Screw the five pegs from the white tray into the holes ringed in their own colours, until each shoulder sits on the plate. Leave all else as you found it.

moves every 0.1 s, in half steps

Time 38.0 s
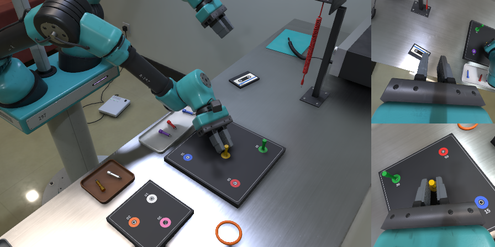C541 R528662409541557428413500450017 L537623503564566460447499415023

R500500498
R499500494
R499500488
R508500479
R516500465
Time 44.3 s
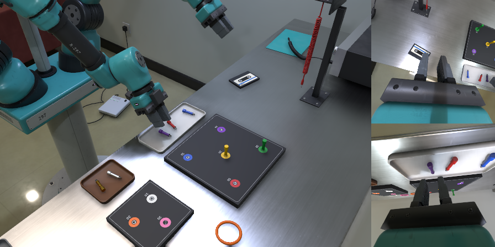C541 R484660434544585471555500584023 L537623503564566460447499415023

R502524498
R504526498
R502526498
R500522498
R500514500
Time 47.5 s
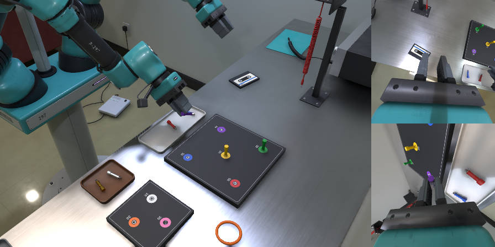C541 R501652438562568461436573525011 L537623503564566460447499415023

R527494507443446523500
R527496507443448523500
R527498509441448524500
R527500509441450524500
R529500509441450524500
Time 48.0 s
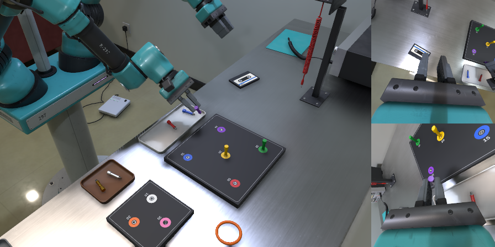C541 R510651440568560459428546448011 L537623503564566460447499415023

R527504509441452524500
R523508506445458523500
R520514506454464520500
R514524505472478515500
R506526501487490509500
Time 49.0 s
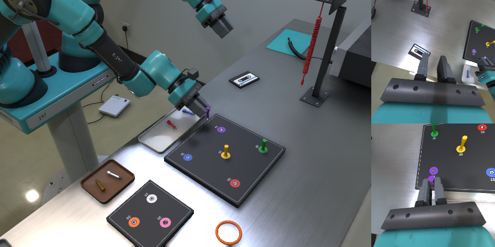C541 R516656442572556458449500414011 L537623503564566460447499415023

R526504484
R537510476
R541514474
R534516479
R521516486
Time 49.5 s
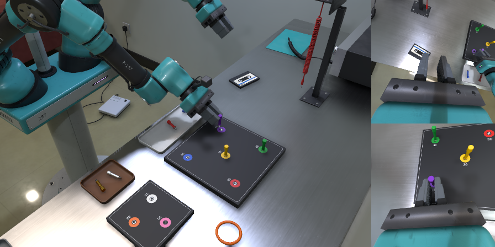C541 R525659437572556458449500414011 L537623503564566460447499415023

R511514493
R504510498
R500508500
R500508500500502500500
R502506500500514500500
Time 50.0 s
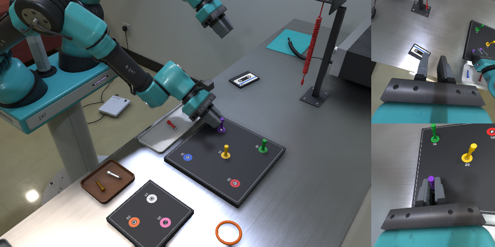C541 R526662436571555457448500415011 L537623503564566460447499415023

R502504502502528502500
R502504502502534502500
R502504502500534500500
R502504500500534500500
R502504500502536500500
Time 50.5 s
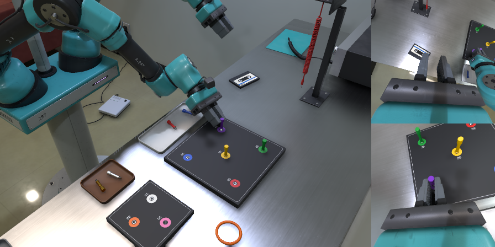C541 R526662437556556439426500432011 L537623503564566460447499415023

R504504500502536500500
R502504500500532500500
R502504500500520500500
hold
hold
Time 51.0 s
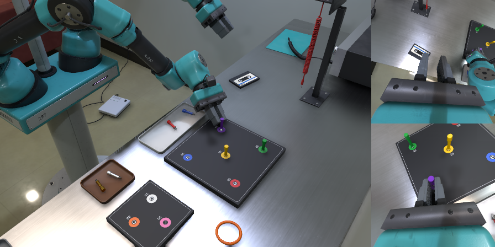C541 R527662437541556428413500451011 L537623503564566460447499415023

R500500500
R500496500
R500494500
hold
hold
R500498500500500500510
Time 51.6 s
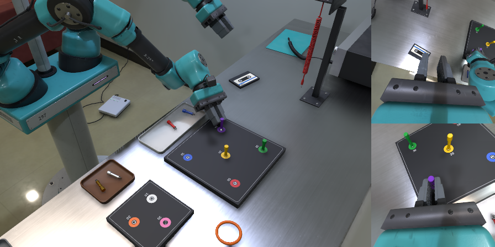C541 R527662437541556428413500450011 L537623503564566460447499415023

R500500500500500500506
hold
hold
hold
hold
hold
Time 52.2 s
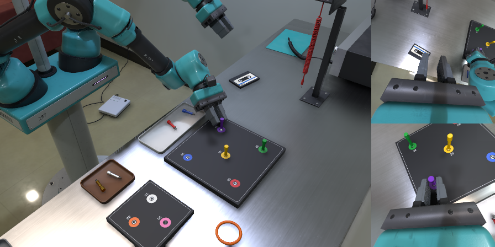C541 R527662437541556428413500450017 L537623503564566460447499415023

R509500475
R519500450
R524502442
R525500450
R520500476
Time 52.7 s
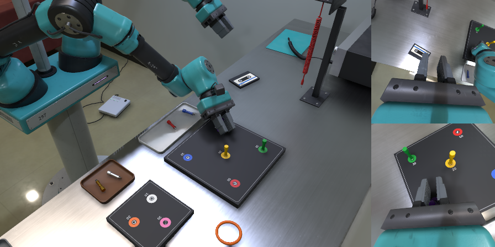C541 R532662426541557428413500451017 L537623503564566460447499415023

R514500501 L500500500
R499500528
R484500543
R477500552 L500500500
R475500548
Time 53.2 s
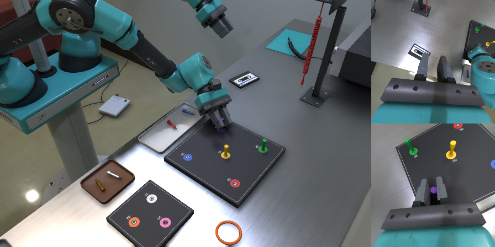C541 R529662434541556428413500450017 L537623503564566460447499415023

R477498526
R486498499
R503500472
R518502460 L500500500
R523502448
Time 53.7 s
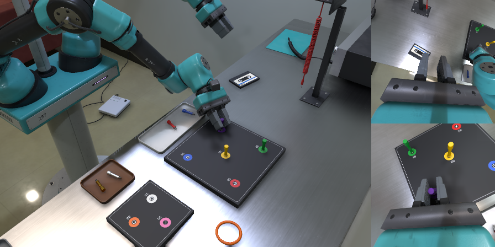C541 R529662432541556428413500450017 L537623503564566460447499415023

R525500450
R523500474 L500500500
R514500501
R499500528
R482500542 L500500500
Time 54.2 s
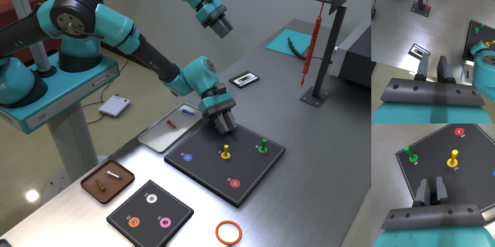C541 R532662429541556428413500451017 L537623503564566460447499415023

R475500552
R475500548
R479498526 L500500500
R486498499
R501500472
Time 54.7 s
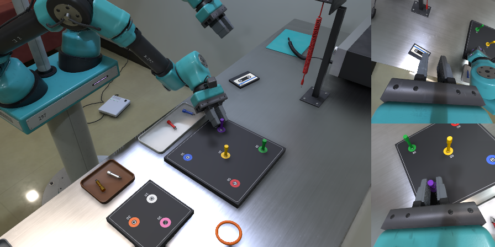C541 R527662435541556428413500450017 L537623503564566460447499415023

R516500457 L500500500
R525502448
R525502450
R521500474 L500500500
R516500502
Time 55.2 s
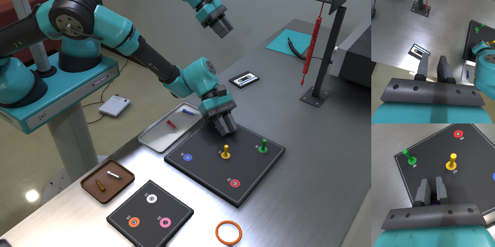C541 R533662425541557428413500451017 L537623503564566460447499415023

R499500528
R482500542 L500500500
R475500552
R475500548
R480498524 L500500500
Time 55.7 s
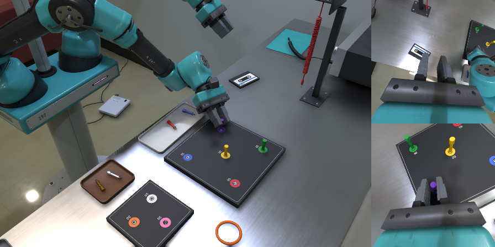C541 R528662436541556428413500450017 L537623503564566460447499415023

R486498497
R501500472
R516502461 L500500500
R523502450
R525502452
